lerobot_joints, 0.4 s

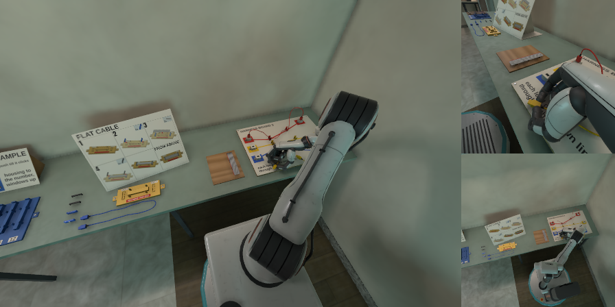R joints 51 48 94 -114 -89 103, 434 -241 813, -32 42 -85, 77 63 2, 1, tips 25 50 154, 26 81 156, 9 63 91, -14 58 81, -31 58 74. Torso joints 518. Base. Camera 13 133 1580, 59 -18 -79, -29 -96 0
{"j1.pos": 50.8, "j2.pos": 47.9, "j3.pos": 93.5, "j4.pos": -114.0, "j5.pos": -89.4, "j6.pos": 103.1, "grip.pos": 1, "thumb_x.pos": 25.5, "thumb_y.pos": 49.8, "thumb_z.pos": 153.7, "index_x.pos": 25.7, "index_y.pos": 81.4, "index_z.pos": 156.1, "middle_x.pos": 9.4, "middle_y.pos": 62.6, "middle_z.pos": 90.6, "ring_x.pos": -14.1, "ring_y.pos": 58.2, "ring_z.pos": 81.1, "little_x.pos": -30.6, "little_y.pos": 58.4, "little_z.pos": 73.5, "t1.pos": 517.9, "forward.pos": 0.0, "left.pos": 0.0, "turn_left.pos": 0.0}

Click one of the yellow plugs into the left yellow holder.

{"j1.pos": 50.5, "j2.pos": 41.2, "j3.pos": 100.2, "j4.pos": -105.3, "j5.pos": -88.6, "j6.pos": 78.7, "grip.pos": 0, "thumb_x.pos": 26.5, "thumb_y.pos": 65.8, "thumb_z.pos": 145.7, "index_x.pos": 28.7, "index_y.pos": 65.4, "index_z.pos": 147.1, "middle_x.pos": 9.4, "middle_y.pos": 63.7, "middle_z.pos": 87.3, "ring_x.pos": -14.1, "ring_y.pos": 60.2, "ring_z.pos": 79.1, "little_x.pos": -30.6, "little_y.pos": 59.4, "little_z.pos": 71.5, "t1.pos": 518.0, "forward.pos": 0.0, "left.pos": 0.1, "turn_left.pos": 0.0}
